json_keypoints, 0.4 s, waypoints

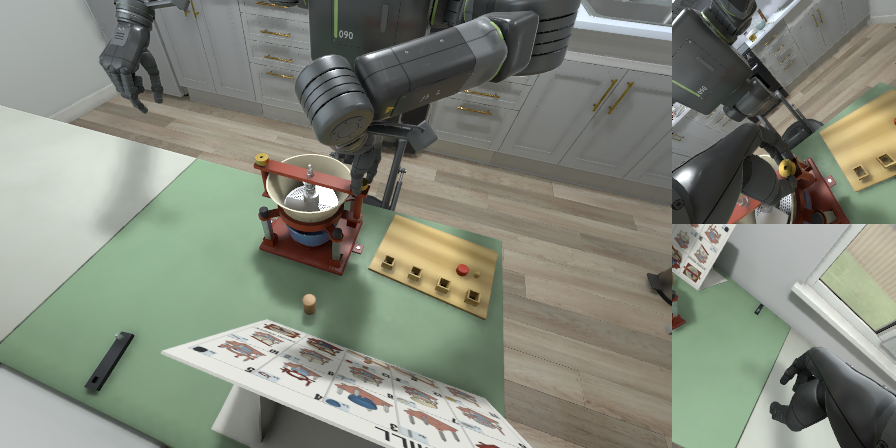R 414 -374 230, 0 0 -100, 100 -1 0, 16, tips 15 25 124, 15 69 125, 7 44 74, -10 40 66, -21 39 60. L 465 113 203, 0 0 -100, 100 -6 0, 21, tips 14 -28 124, 25 -64 125, 6 -65 126, -10 -42 56, -22 -41 51. Base. Camera 866 191 562, -62 -19 -76, -32 95 3
{"right": {"points": [413.2, -374.4, 350.5, 395.5, -373.8, 230.4, 431.5, -374.2, 230.5], "thumb": [15.4, 25.1, 124.3], "index": [15.3, 68.7, 125.5], "middle": [6.5, 43.5, 74.0], "ring": [-10.0, 39.9, 65.9], "little": [-21.2, 38.7, 59.8]}, "left": {"points": [465.4, 113.4, 322.9, 485.9, 112.2, 202.9, 444.8, 114.6, 202.9], "thumb": [14.4, -28.2, 124.3], "index": [24.7, -64.1, 125.3], "middle": [5.7, -64.6, 125.6], "ring": [-9.7, -41.8, 56.0], "little": [-21.8, -41.5, 51.1]}, "base": [0.0, 0.0, 0.000]}

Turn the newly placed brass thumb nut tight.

{"right": {"points": [413.4, -373.9, 350.6, 395.4, -373.4, 230.5, 432.2, -373.8, 230.6], "thumb": [15.3, 25.3, 124.3], "index": [15.7, 68.5, 125.3], "middle": [6.5, 43.7, 73.5], "ring": [-10.0, 39.9, 65.8], "little": [-20.9, 38.6, 59.9]}, "left": {"points": [465.9, 114.3, 323.2, 484.8, 133.9, 203.2, 447.2, 95.2, 203.1], "thumb": [15.4, -21.4, 124.3], "index": [24.5, -71.2, 125.3], "middle": [5.7, -70.9, 125.5], "ring": [-9.7, -40.6, 61.7], "little": [-20.8, -39.3, 56.2]}, "base": [0.4, 0.1, 0.000]}
